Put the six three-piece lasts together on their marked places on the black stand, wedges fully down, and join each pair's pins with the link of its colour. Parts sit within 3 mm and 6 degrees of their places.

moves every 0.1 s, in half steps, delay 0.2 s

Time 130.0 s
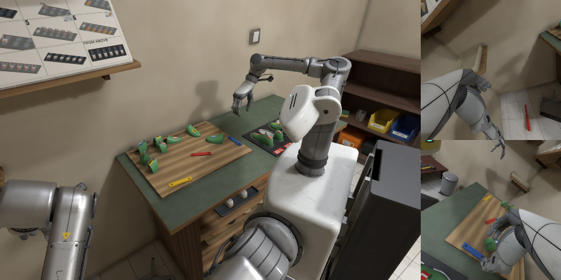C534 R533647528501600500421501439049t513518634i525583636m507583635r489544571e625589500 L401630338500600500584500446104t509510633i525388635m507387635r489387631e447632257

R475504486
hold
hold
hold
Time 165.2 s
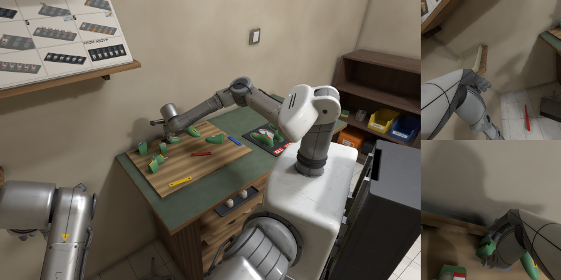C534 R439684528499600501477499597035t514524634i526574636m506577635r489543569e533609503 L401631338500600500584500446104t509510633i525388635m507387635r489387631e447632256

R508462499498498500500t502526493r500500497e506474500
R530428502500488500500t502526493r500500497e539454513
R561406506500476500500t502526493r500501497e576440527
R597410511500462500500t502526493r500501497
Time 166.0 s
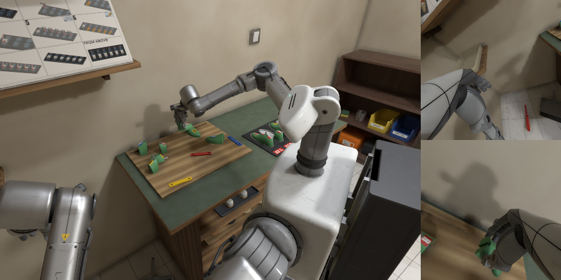C534 R460663530500600501449499586034t514524634i526574636m506575635r489544562e557595511 L401630338500600500584500446104t509510633i525388635m507387635r489387631e447632256

R649488516498440500500t501526493r500502499e669488484
R649494514498438498500t501526493e656486469
R649496514498438498500t501526493e642490460
R647498516498438498500t501526493
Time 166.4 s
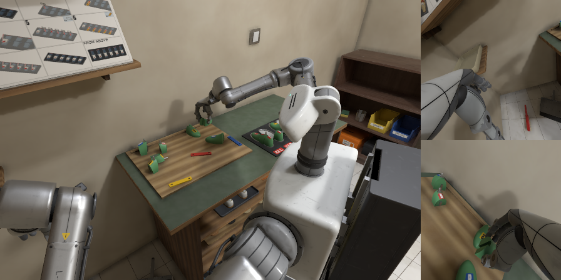C534 R490659533500600501418499557034t514524634i526574636m506575635r489546560e595592512 L401630338500600500584500446104t509510633i525388635m507387635r489387631e447632256

R650498518498440498500t501526493
R650500518498438500500t501526493
R647500516498438500500t501526493
R645502514498438498500t501526493
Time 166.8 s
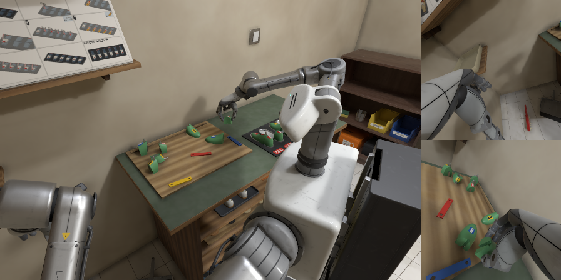C534 R520660536500600501401500517034t514524634i526574636m506575635r489547560e622591502 L401630338500600500584500446104t509510633i525388635m507387635r489387631e447632256

R645506514498438498500t501526493m500491497
R643516514496438498500t500526493e529512482
R639528512496440498500t500526493
R625544511498448498500t500526493
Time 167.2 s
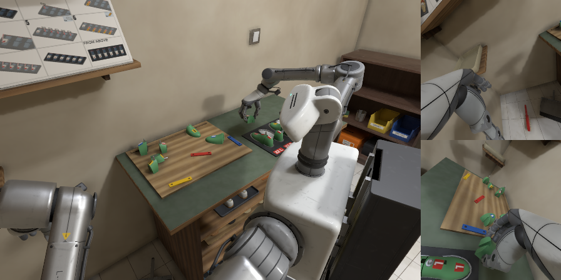C534 R550661539499600501404500473034t514524634i526574636m506575635r489547560e636592493 L401630338500600500584500446104t509510633i525388635m507387635r489387631e447632257

R605556511498458496500t500526493
R567554505500472496500t500526493
R530544502500486498500t500526493
R512526499t500526493
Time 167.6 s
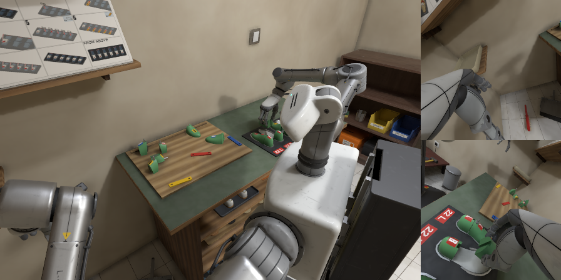C534 R574671542499600500418499442034t514524634i526574636m506575635r489547560e639594492 L401630338500600500584500446104t509510633i525388635m507387635r489387631e447632257

Rt500526493
Rt500526493
Rt500526493
Rt500526493
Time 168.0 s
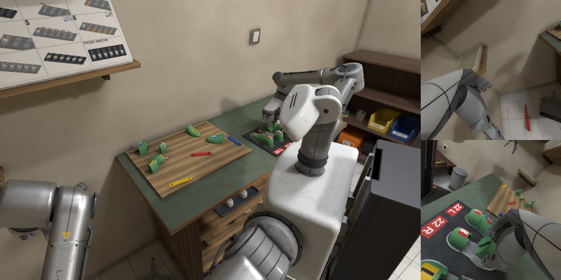C534 R576676542500600500420500439034t514524634i526574636m506575635r489547560e637594493 L401630338500600500584500446104t509510633i525388635m507387635r489387631e447632257

Rt500526493
R500498498t500526493
R498498496t500526493
Rt499526493
Rt499526493
Rt499526493
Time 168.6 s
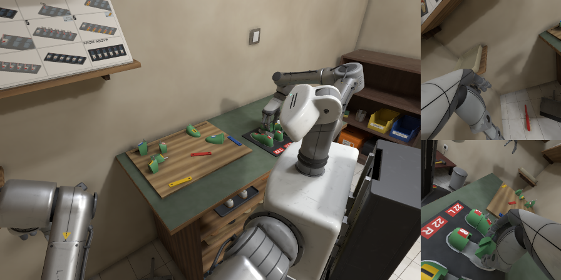C534 R576676542500600500421500439034t514524634i526574636m506575635r489547560e637594493 L401630338500600500584500446104t509510633i525388635m507387635r489387631e447632257

Rt499526492
R502508498502500504500t499526492
R502524498507500510500t499526493
R504532498509500509500t499525493
R504528498t499525493
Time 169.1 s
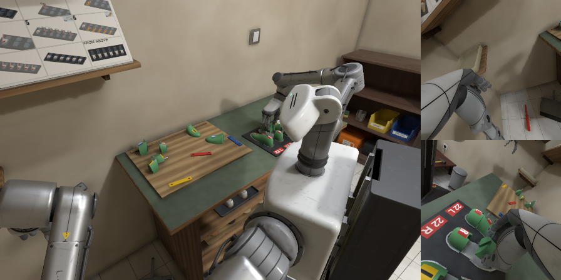C534 R575677542498600501421499439034t514525634i526574636m506575635r489547560e637594493 L401630338500600500584500446104t509510633i525388635m507387635r489387631e447632257

R502518498502500504500t499525492
R500512498t499525492
R500508498t499525493
R500506498t499525493
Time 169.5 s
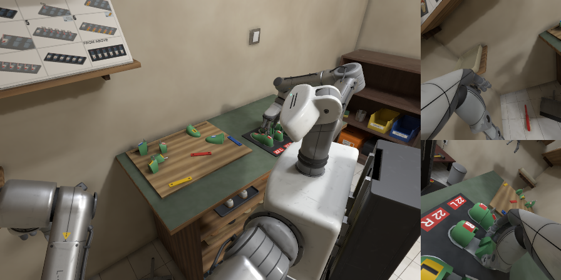C534 R576683542494600504421498439034t514524634i526574636m506575635r489547560e637594493 L401630338500600500584500446104t509510633i525388635m507387635r489387631e447632257

R502504498t499525493m500490496
R502502498t498525493
Rt498525493
Rt498525493m500491497
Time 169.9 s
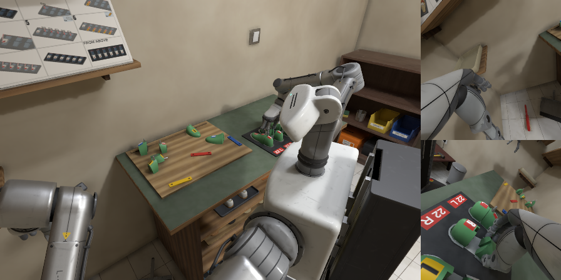C534 R575685542494600504421498439034t514524634i526574636m507575634r489547560e637594494 L401630338500600500584500446104t509510633i525388635m507387635r489387631e447632257

Rt498526493
Rt499513497i499492498m500495498
R502502498t500499500i500499500m500499500
Ri500501500m500501500
R502500498
R502488498t500501500i500501500m500502500
R502468498t500499500i500501500
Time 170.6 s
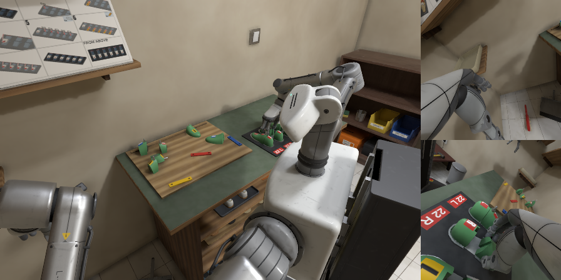C534 R575685542494600504421498439037t514522634i527575636m507576634r489547560e637594494 L401630338500600500584500446104t509510633i525388635m507387635r489387631e447632257

R488442495500504500500t499496500i500505500m500505500
R461420489500514498500i499508500m500506501r500498505
R426418479500526498500
R390432472498538498500m500502501r500499506
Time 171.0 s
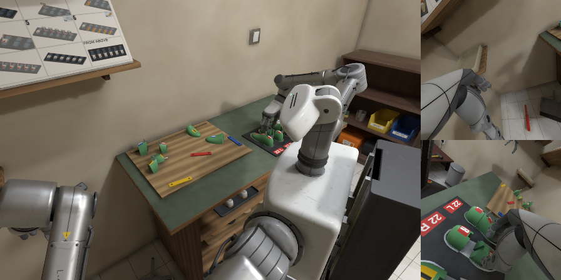C534 R574677541494600504419498441043t514520634i527578636m507580634r489547560e639594492 L401630338500600500584500446104t509510633i525388635m507387635r489387631e447632257

R367454465498546500500t500501500i500500499r500499506
R357470464498550500500t500501500r500499505
R357482462500550500500r500499504
R355488462500550502500
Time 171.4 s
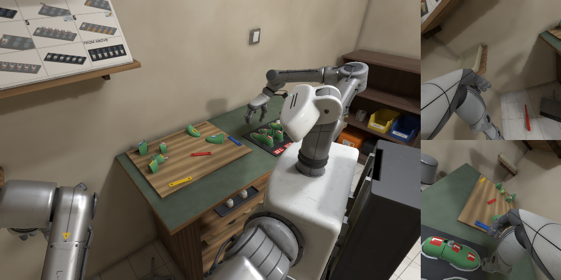C534 R551664536498600504406500466048t513518634i526583635m507583635r489544568e639592491 L401630338500600500584500446104t509510633i525388635m507387635r489387631e447632257

R353492460500552502500
R353496460500552504500
R351498458500552504500e397504553
R353500458500550504500e379506553
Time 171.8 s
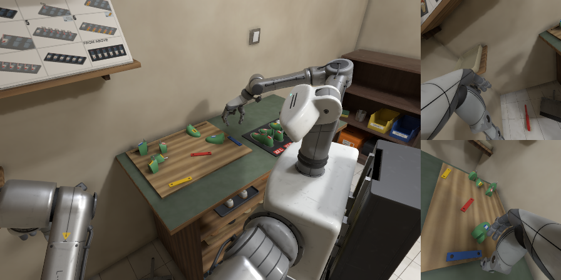C534 R521662529501600504400501502047t513519634i526582635m507583635r489544571e628591499 L401630338500600500584500446104t509510633i525388635m507387635r489387631e447631257

R353498460500550504500
R355502462500552504500
R355502464500552504500
R353502464500552502500
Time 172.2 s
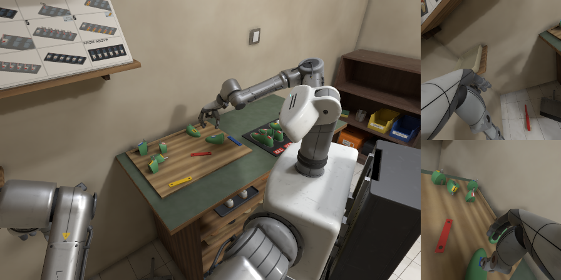C534 R490662521502600502407501538047t513519634i526582635m507583635r489544571e604592509 L401631338500600500584500446104t509510633i525388635m507387635r489387631e447632257

R353506462500552502500e315512497
R355508462502552502500
R361512464502550502500
R371520467502546502500
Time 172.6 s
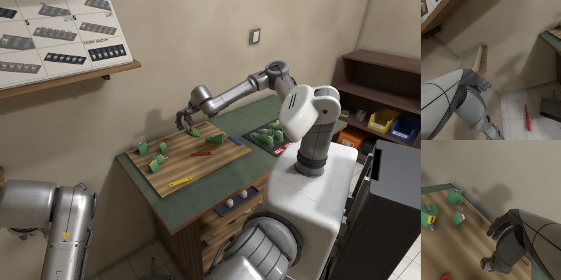C534 R460663513501600500428501569047t513519634i526582635m507583635r489544571e570595513 L401630338500600500584500446104t509510633i525388635m507387635r489387631e447632257

R398526473502536502500
R437530482502522502500e413524462
R471524492502512502500
hold
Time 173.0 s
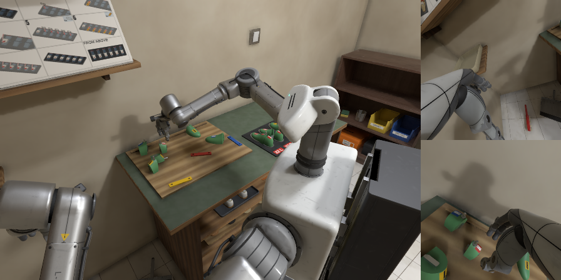C534 R435667507500600499451501587047t513519634i526582635m507583635r489544571e538600505 L400631338500600500584500446104t509510633i525388635m507387635r489387631e447631256

R502502502
hold
hold
hold
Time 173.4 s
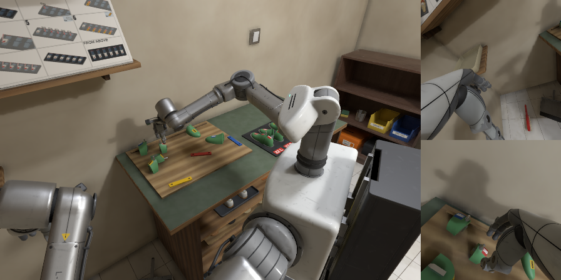C534 R433670506500600500454500589047t513519634i526582635m507583635r489544571e532601502 L401630338500600500584500446104t509510633i525388635m507387635r489387631e447632256

hold
R504500502
hold
R504498502
R504498502
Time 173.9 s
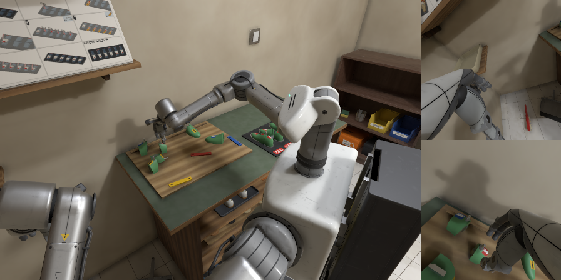C534 R433670506500600500454500589047t513519634i526582635m507583635r489544571e532602502 L401631338500600500584500446104t509510633i525388635m507387635r489387631e447632256

hold
R502502502t500502500i500499500m500498500
R502520500t500503499
R504540500t501510499i499496500m500495499r500500498
R504548500t500501500i500501500m500499500r500499500
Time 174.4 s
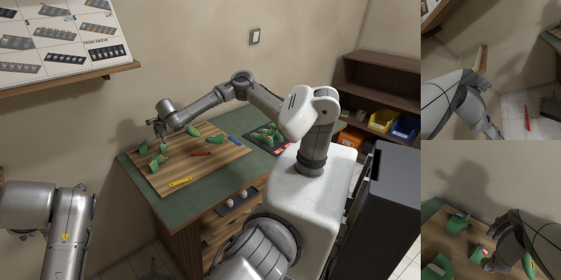C534 R433670507500600500454500589047t513519634i526582635m507583635r489544571e533602502 L401631338500600500584500446104t509510633i525388635m507387635r489387631e447632256

R502542502t500506500i500497500m500496499r500500499
R502532500t499496500i500500501m500501500r500500501
R504524500t499497500
R504512500i500501500
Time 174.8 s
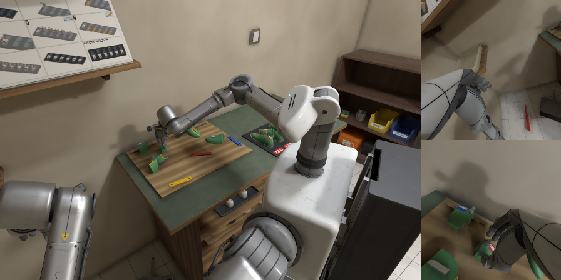C534 R433679507500600500454500589039t514524634i526581635m507579635r489543570e532607502 L401631338500600500584500446104t509510633i525388635m507387635r489387631e447632256

hold
hold
hold
Rt500503500i500496500m500497500
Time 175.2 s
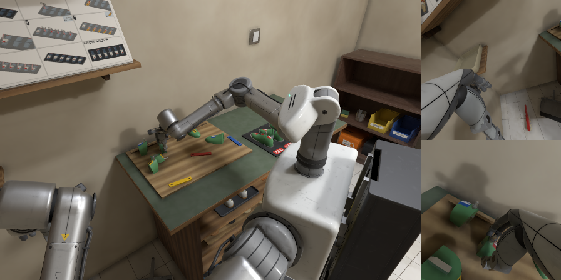C534 R433682507500600500454500589042t514522634i526580635m507580635r489544571e531609503 L401631338500600500584500446104t509510633i525388635m507387635r489387631e447632256

Rt501504500i500495500m500496500
Rt501504500i500495500m500496500
Rt501504500i500495500m500496500
Ri500495500m500496500
Rt500498500i500495500m500501500
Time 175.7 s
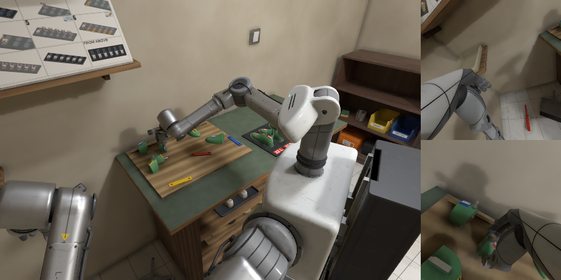C534 R433682507500600500454500589034t514525634i526575635m507576635r489544571e531609503 L401631338500600500584500446104t509510633i525388635m507387635r489387631e447632256

Rt500504499i500498499m500499499
Rt501515497i499495498m500494498r500500498
Rt502525493i498491497m500489496r500500497
R502498500t502525493i498489497m499489497r500500497
